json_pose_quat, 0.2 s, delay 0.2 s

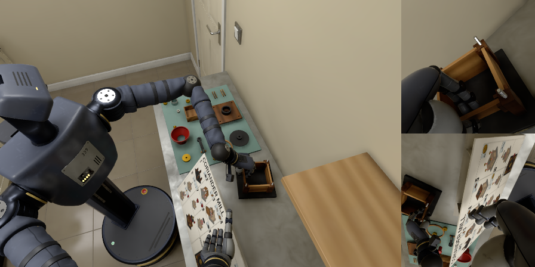R 624 8 374, -24 94 -24, 1 -25 -97, 96, tips 15 -12 123, 21 106 124, 4 106 125, -13 107 122, -28 104 102. L 603 305 86, 1 -1 -100, -86 -51 -1, 10, tips 15 -34 125, 24 -57 126, 6 -60 125, -10 -43 56, -22 -42 51. Base. Camera 660 -136 1019, -29 50 -82, 91 41 -7
{"right": {"position": [0.624, 0.008, 0.374], "rotation": [0.609, -0.783, -0.078, 0.095], "gripper": 0.096, "thumb": [0.015, -0.012, 0.123], "index": [0.021, 0.106, 0.124], "middle": [0.004, 0.106, 0.125], "ring": [-0.013, 0.107, 0.122], "little": [-0.028, 0.104, 0.102]}, "left": {"position": [0.603, 0.305, 0.086], "rotation": [0.002, 0.869, -0.494, 0.010], "gripper": 0.010, "thumb": [0.015, -0.034, 0.125], "index": [0.024, -0.057, 0.126], "middle": [0.006, -0.060, 0.125], "ring": [-0.010, -0.043, 0.056], "little": [-0.022, -0.042, 0.051]}, "base": [0.000, 0.000, 0.000]}

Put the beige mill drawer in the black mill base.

{"right": {"position": [0.623, 0.008, 0.374]}, "left": {"position": [0.603, 0.305, 0.087], "gripper": 0.017, "thumb": [0.015, -0.031, 0.124], "index": [0.023, -0.063, 0.125], "middle": [0.006, -0.062, 0.125], "ring": [-0.010, -0.041, 0.063], "little": [-0.021, -0.038, 0.058]}}
